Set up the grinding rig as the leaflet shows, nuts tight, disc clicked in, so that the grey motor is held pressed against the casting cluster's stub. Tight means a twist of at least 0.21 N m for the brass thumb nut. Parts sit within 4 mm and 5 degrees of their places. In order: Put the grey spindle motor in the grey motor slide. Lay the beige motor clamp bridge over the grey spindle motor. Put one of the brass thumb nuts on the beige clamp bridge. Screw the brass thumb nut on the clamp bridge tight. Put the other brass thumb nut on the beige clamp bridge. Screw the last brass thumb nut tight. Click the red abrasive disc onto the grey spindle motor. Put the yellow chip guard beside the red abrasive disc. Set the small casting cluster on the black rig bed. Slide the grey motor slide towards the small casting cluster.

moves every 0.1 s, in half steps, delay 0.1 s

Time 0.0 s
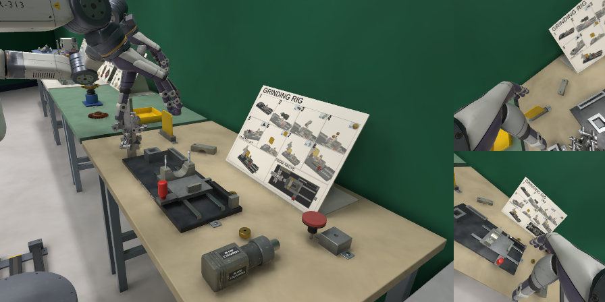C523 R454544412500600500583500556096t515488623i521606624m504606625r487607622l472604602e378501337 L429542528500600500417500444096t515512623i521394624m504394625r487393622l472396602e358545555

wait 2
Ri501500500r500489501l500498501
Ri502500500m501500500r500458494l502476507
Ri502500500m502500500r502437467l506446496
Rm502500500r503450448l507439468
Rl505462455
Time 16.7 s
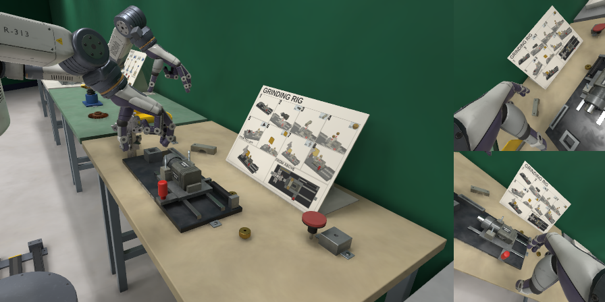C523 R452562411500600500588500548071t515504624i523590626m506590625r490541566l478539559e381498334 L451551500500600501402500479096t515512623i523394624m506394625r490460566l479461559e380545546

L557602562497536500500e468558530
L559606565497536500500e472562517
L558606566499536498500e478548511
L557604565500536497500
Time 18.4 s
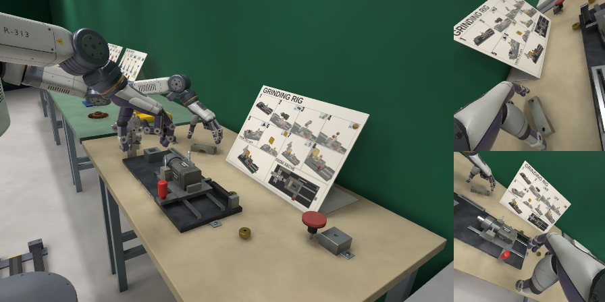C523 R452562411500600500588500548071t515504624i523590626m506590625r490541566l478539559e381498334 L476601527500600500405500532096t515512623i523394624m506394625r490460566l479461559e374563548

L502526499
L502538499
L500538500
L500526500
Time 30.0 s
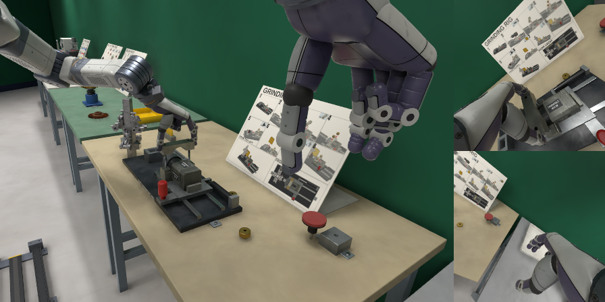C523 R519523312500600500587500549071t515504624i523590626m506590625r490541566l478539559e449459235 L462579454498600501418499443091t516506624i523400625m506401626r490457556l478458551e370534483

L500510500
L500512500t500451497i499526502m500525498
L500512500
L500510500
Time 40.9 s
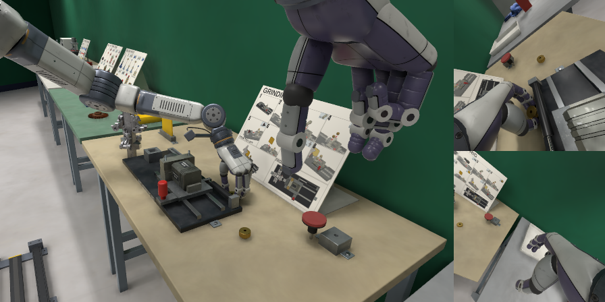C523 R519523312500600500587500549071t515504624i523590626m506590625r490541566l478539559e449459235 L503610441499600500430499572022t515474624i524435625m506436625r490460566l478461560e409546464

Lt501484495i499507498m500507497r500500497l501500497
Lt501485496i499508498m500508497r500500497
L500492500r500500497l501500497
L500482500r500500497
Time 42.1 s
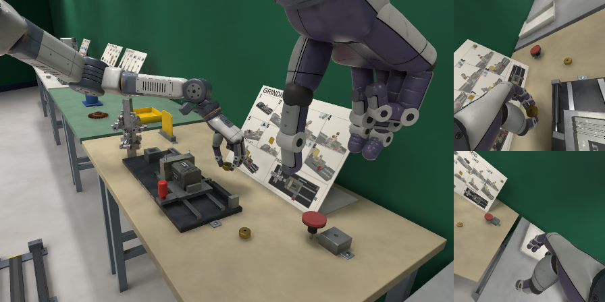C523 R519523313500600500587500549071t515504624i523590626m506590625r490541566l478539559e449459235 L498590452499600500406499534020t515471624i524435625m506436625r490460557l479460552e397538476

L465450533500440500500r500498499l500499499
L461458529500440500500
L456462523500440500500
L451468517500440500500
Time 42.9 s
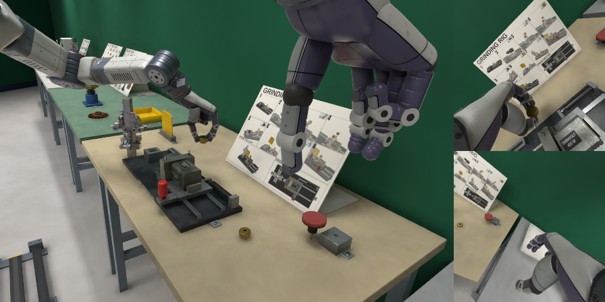C523 R519523312500600500587500549071t515504624i523590626m506590625r490541566l478539559e449459235 L479575460501600500412501452020t515471624i524436625m506437625r490458556l478458551e381535482

L458504494500466503500
L468516494500476503500
L478524496500486503500
L490526498
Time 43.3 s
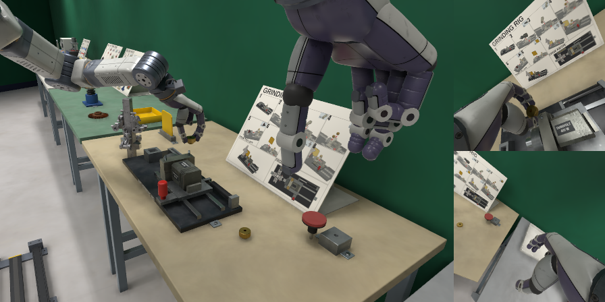C523 R519523312500600500587500549071t515504624i523590626m506590625r490541566l478539559e449459235 L471577459500600500426500433020t515471624i524436625m506437625r490458556l478458551e378537481

L497520500
L500510500500500500500
hold
hold
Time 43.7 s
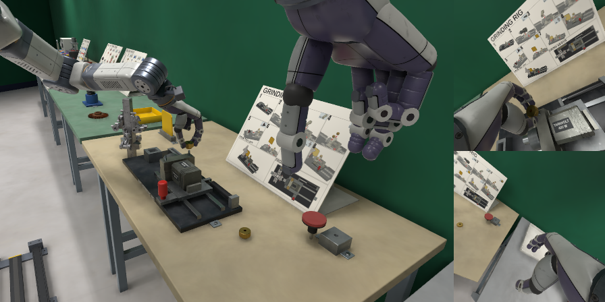C523 R519523312500600500587500549071t515504624i523590626m506590625r490541566l478539559e449459235 L470580460500600500426500432020t515471624i524436625m506437625r490458556l478458551e377538480

hold
L502502499
L502504499
L500506500
L500508500t501484495i499509497m500508497
L500510500t500494499i500503499m500503499
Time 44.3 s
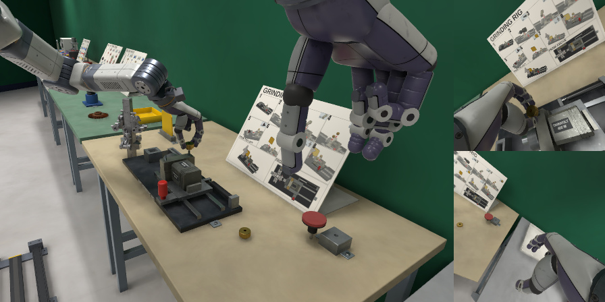C523 R519523312500600500587500549071t515504624i523590626m506590625r490541566l478539559e449459235 L470581459500600500426500432020t515471624i524436625m506437625r490458556l478458551e377538480

L500510500t500499500i499500500m500501500
L500510500t500499500i499500500m500501500
L500512500m500501500
L500512500i500501500
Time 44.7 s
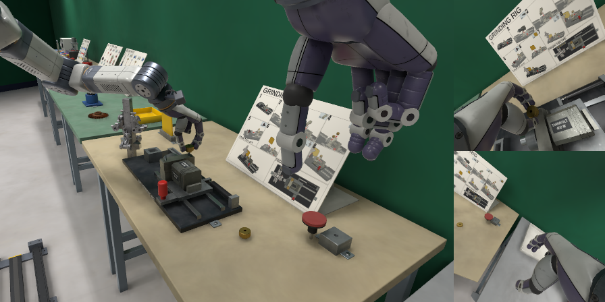C523 R519523312500600500587500549071t515504624i523590626m506590625r490541566l478539559e449459235 L470583459500600500426500432023t515473625i524434625m507436626r490458556l478458551e377539480

L500510500
Li500502500m500501499
Lt500497499
Lt500496499m500502499
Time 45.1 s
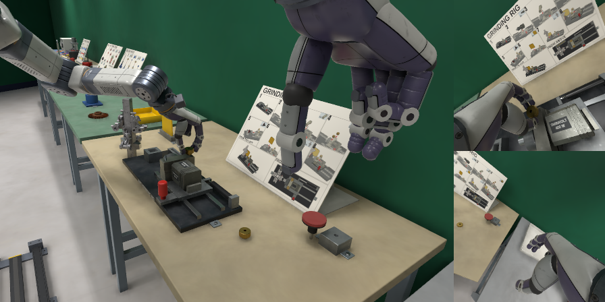C523 R519523312500600500587500549071t515504624i523590626m506590625r490541566l478539559e449459235 L470584459500600500426500432023t515473625i524434626m507436626r490458556l478458551e376540480

Li500502499
L500502500
L500502500500512500500t500494499i500504499r500502509l501502508
L500502500500534500500t501491498i499506499m500504498r500502507l501502507
L500502500498562501500t501486496i499507498m500506497r500500503l500501502e467450529
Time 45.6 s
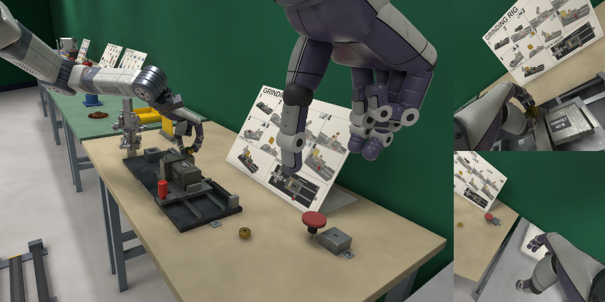C523 R519523312500600500587500549071t515504624i523590626m506590625r490541566l478539559e449459235 L470585459500600500422500437022t515473624i524435625m506436625r490459561l479460555e376539480

L500502500498588501500r500500497
L499502498499596498500t501485496i499508498m499507498r500500497l500500498e470428532
L499500498499588498500t501483496i498509498m499508498r500500497l501499498e488426529
L499500498499580498500t502480494i498511497m500510497r500499497l501499498e504434523
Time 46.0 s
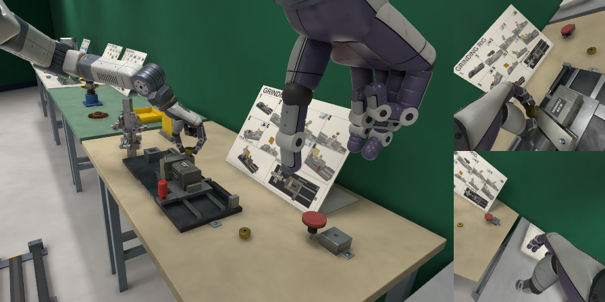C523 R519523313500600500587500549071t515504624i523590626m506590625r490541566l478539559e449459235 L470585459500600500400500492020t515471624i524436625m506436625r490459560l479460555e369527486

L500502500497574500500t502481494l500499498e513454515
L500502500498572501500t502485495i499509497m500507497r500499498l500500498
L500500500500572500500t501488497i499507498m500506498l500499498
L500500500500578500500t501491498i499505499m500504499r499499498
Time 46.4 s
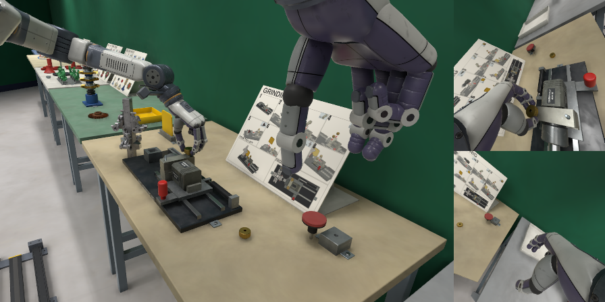C523 R519523312500600500587500549071t515504624i523590626m506590625r490541566l478539559e449459235 L470585460499600500410499544020t515471624i524436625m506437625r490458557l479459552e372518489

L500500500499588498500t500492498r499499499l500499499
L499502498499596498500t500493499i499505499m500503499
L499502498500604500500t500495499i499504499r500500501l500500501
L500502500500608500500m500503499r500500502e594518476
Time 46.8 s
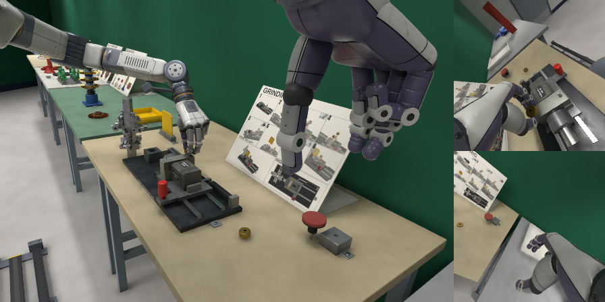C523 R519523312500600500587500549071t515504624i523590626m506590625r490541566l478539559e449459235 L470585459500600500454500589021t515472624i524435626m506436625r490458556l478458551e380522488

L498502501500610500500t500495499m500502499l501501502
L498500501501610502500t500495499i499503499r500501502l501501502
L498500501501610502500m500503499
L498500501501602502500t500497499i500502499m500502499r500500501e582492466
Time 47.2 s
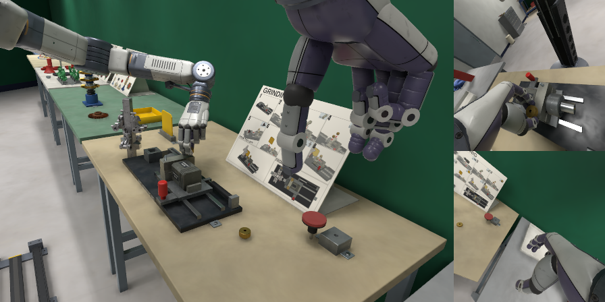C523 R519523312500600500587500549071t515504624i523590626m506590625r490541566l478539559e449459235 L470585459501600500530500595022t515472625i524435626m506436625r490458559l479459553e399525482

L498500501501584502500t500499500i500501500m500501500r500499499l500500499
L498500501501552502500t500502500i500498500m500498500
L500502500501508502500t500504500i500496500m500496500
L500504500500464500500t500504500i500496500m500496500
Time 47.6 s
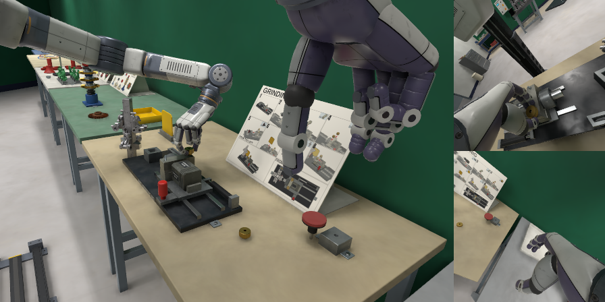C523 R520524312500600500587500549071t515504624i523590626m506590625r490541566l478539559e449459235 L470585459500600500572500569025t515474625i524434626m506434625r490458558l478459553e412524476

L498504501500422500500t500502500i500496500m500497500r500500501l500500501
L500500500500396500500i500499500r500500502l501501502e422504536
L500498500500386500500t500499500l501502503
L500498500500384497500r500503504l501502503
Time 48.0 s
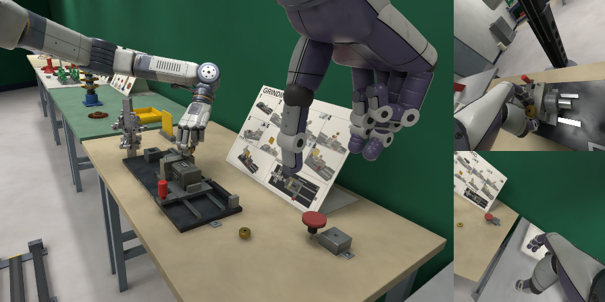C523 R519523313500600500587500549071t515504624i523590626m506590625r490541566l478539559e449459235 L470585459499600500523500597031t515477625i524430626m506431625r490458559l479460554e403525480

L500500500500384497500r500502504l500502503
L500498500499386498500m501500500r500501505l500500502e400472529
L499498498499394498500l500500502
L499498498499402498500
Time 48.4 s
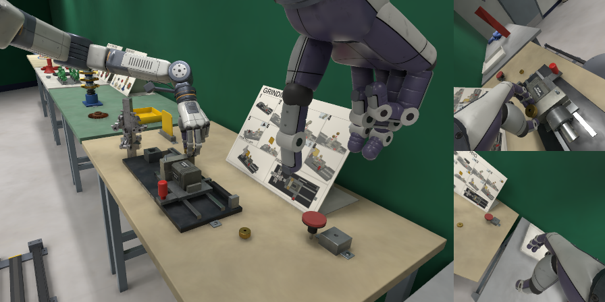C523 R519523312500600500587500549071t515504624i523590626m506590625r490541566l478539559e449459235 L470585460499600501445499584030t515476625i524431626m506431625r490460565l479462557e383523487

L500500497499412498500l500500501
L500498497500422497500l500499501
L500498497500426497500e469508498
L500498497499424498500e474536488
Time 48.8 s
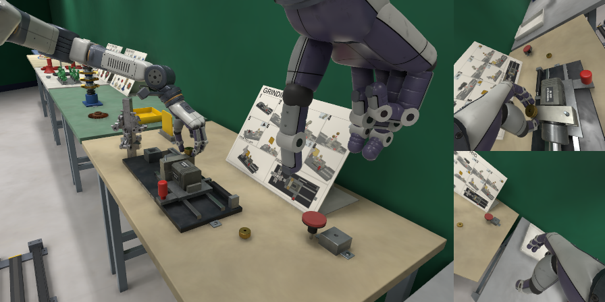C523 R519523312500600500587500549071t515504624i523590626m506590625r490541566l478539559e449459235 L470585460499600501407499537030t515476625i524431626m507431625r490460566l478461559e372518489

L500500497500418500500e482562479
L502500499502412499500e498572473
L501500502502400499500
L503500503502388499500
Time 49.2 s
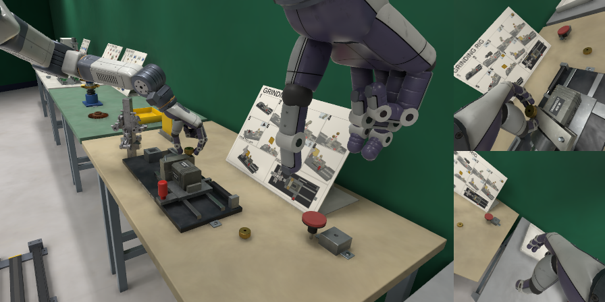C523 R519523312500600500587500549071t515504624i523590626m506590625r490541566l478539559e449459235 L470585459500600500402500478030t515476625i524431626m507431625r490460566l478461559e369528486

L503500500501386502500
L502500499501388502500t500494500i500506500m500505500e581572447
L502500499501406502500t501491498i499504499m499504499
L500500500501434502500t500496500i500504500m500504500
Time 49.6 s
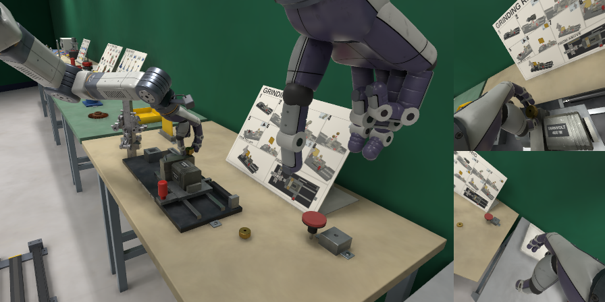C523 R519523312500600500587500549071t515504624i523590626m506590625r490541566l478539559e449459235 L470585459501600499447500415025t514474625i524434626m507433625r490460566l478461559e380544477

L500500500501486502500t502489497i499504498m500504498r500500499l501500499
L500500500501534502500t503478493i499510497m500509496r500500497l501500497
L500500500500576503500t504470488i498513495m499513494e447448546
L501500502500600503500t503472489m499511495r500500497l501500497
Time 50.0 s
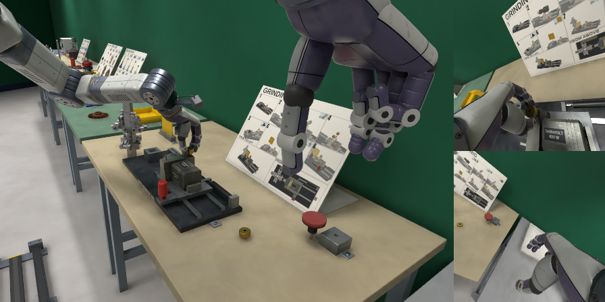C523 R519523312500600500587500549071t515504624i523590626m506590625r490541566l478539559e449459235 L470585459501600500448500415020t515471624i523436625m506436624r490460564l479461557e383546474

L501500502500612500500i498513496m499512495r500500497l501500498
L500500500499612498500t503473490m500511496l500500498
L500500500499604498500t502475491i499512497r500500497l500500498e466416537
L500500500499594498500t502477492i499512497m500510496l500500498e492414533
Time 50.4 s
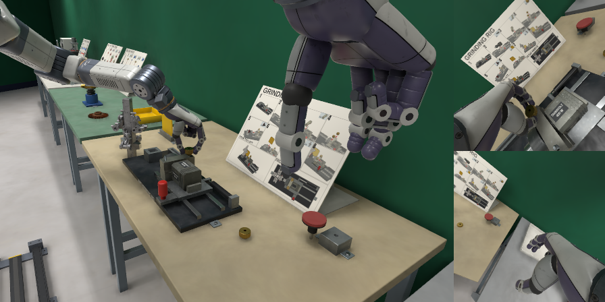C523 R519523312500600500587500549071t515504624i523590626m506590625r490541566l478539559e449459235 L470585459499600500403499476019t515470624i523436625m506436624r490460561l479461555e371532484

L500500500497586500500t502480494i499510498m500509497r500499497l500499498e507434523
L501500502498578501500t502483495i499508498m500507498l500499498e515458514
L501500502500574500500t501485496i499507498m500506498
L501500502500576500500t501489497i499505499m500504499r499499498l500499499
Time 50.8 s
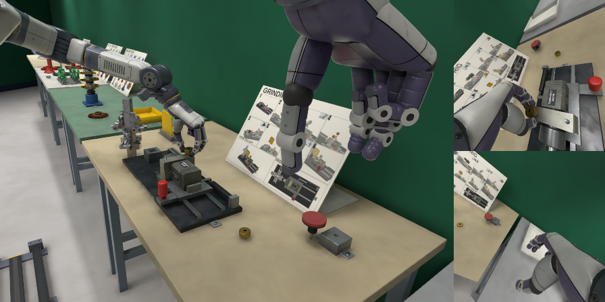C523 R519523312500600500587500549071t515504624i523590626m506590625r490541566l478539559e449459235 L470585459499600500406499535020t515471624i524436625m506435625r490459558l479460552e371518489

L500500500499580498500t500490498i499504499
L500500500499586498500t500491498m500503499r500499499l500499499
L500500500500596500500r500498499
L500500500500606500500t499492498
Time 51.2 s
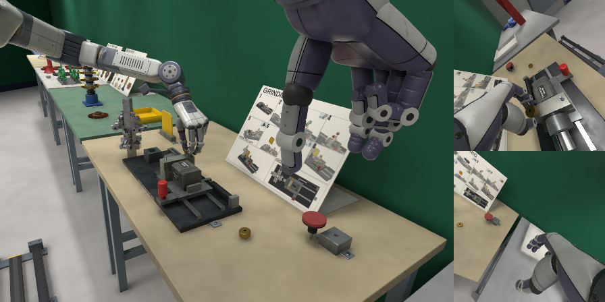C523 R519523312500600500587500549071t515504624i523590626m506590625r490541566l478539559e449459235 L470585459500600500441500581021t515471624i524435626m506435625r490458556l478459551e378520488

L502500499498612501500
L502500499500614500500e606508469
L500500500501614502500
L500500500501612502500t500492498i499503499m500503499
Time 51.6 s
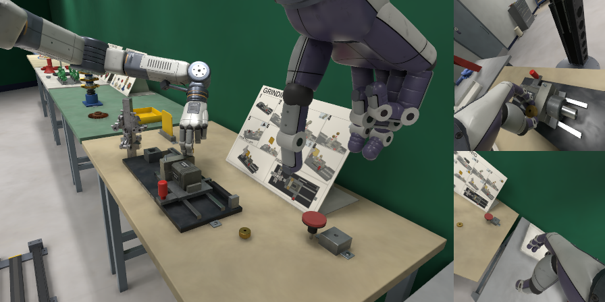C523 R519523313500600499587500549071t515504624i523590626m506590625r490541566l478539559e449459235 L470585459501600499517501599021t515472624i524435625m506435625r490457556l478458551e396525483

L500500500501598502500t500497499i500502499m500501499
L500500500503576500500t500501500i500499500m500499500
L500500500503548500500t500503500i500498500m500497500
Lt499504500i500496500m500496500
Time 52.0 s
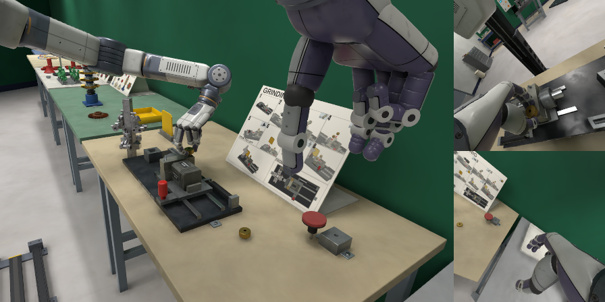C523 R520523312500600500587500549071t515504624i523590626m506590625r490541566l478539559e449459235 L470585459500600499572500570024t515473625i524434625m506434625r490457556l478458551e411524477

L498500501501504502500
Lt500502500m500499500r500501502l500501501
Lr500502504l500501503
L500502500500492500500t501500500r500503505l501502506
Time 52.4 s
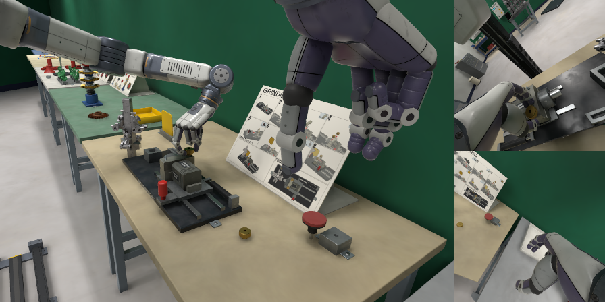C523 R519523312500600500587500549071t515504624i523590626m506590625r490541566l478539559e449459235 L470585459500600500575500566030t514476625i524431625m506431625r490457557l478459551e413524476

L500500500500472500500r500501506
L500500500500446500500t500499500m500499500e466500519
L500500500502418499500r500499503l500500502
L498500501500398500500r500500502l500500502
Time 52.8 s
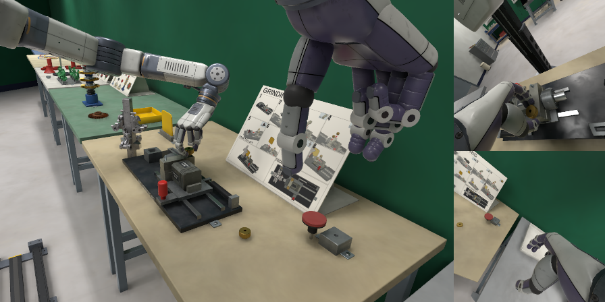C523 R519524312500600500587500549071t515504624i523590626m506590625r490541566l478539559e449459235 L471585459500600500554500584030t515476624i524431625m506431625r490459563l479461557e410524477

L498500501500390500500r500500502e405498538
L498500501499388498500l500500502
L500500500499386498500r500501501
L500498500499390498500r500501501
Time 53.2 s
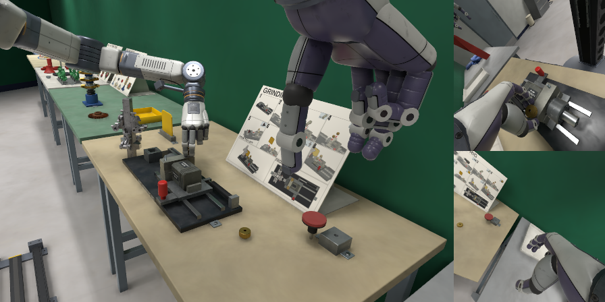C523 R519523313500600500587500549071t515504624i523590626m506590625r490541566l478539559e449459235 L470585460499600500479500598030t515476624i524431625m506430625r490459565l478461559e392524485

L500498500500398497500
L499498498502406499500
L499500498500414500500e454470511
L500500497500422497500
